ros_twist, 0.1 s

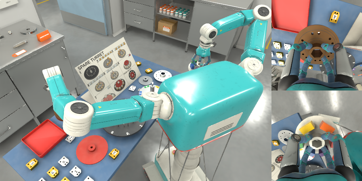R 286 -183 201, -1 0 -100, -82 57 0, 34, tips 0 -23 122, 24 0 122, 0 24 122, -23 0 122. L 302 624 175, 0 0 -100, 100 -4 0, 34, tips 0 25 122, 25 0 122, 0 -23 123, -23 0 123. Base. Camera -421 544 908, 66 -28 -70, -40 -91 -2

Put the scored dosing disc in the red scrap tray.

right_twist: {linear: {x: 0.000, y: 0.000, z: 0.000}, angular: {x: 0.00, y: 0.00, z: 0.00}}
right_gripper: {position: 0.019}
right_thumb: {thumb_x: 0.000, thumb_y: 0.000, thumb_z: 0.000}
right_index: {index_x: 0.000, index_y: 0.000, index_z: 0.000}
right_middle: {middle_x: 0.000, middle_y: 0.000, middle_z: 0.000}
right_ring: {ring_x: 0.000, ring_y: 0.000, ring_z: 0.000}
left_twist: {linear: {x: -0.011, y: 0.236, z: -0.040}, angular: {x: 0.02, y: 0.03, z: 0.34}}
left_gripper: {position: 0.019}
left_thumb: {thumb_x: 0.000, thumb_y: 0.000, thumb_z: 0.000}
left_index: {index_x: 0.000, index_y: 0.000, index_z: 0.000}
left_middle: {middle_x: 0.000, middle_y: 0.000, middle_z: 0.000}
left_ring: {ring_x: 0.000, ring_y: 0.000, ring_z: 0.000}
cmd_vel: {linear: {x: 0.000, y: 0.000}, angular: {z: 0.00}}
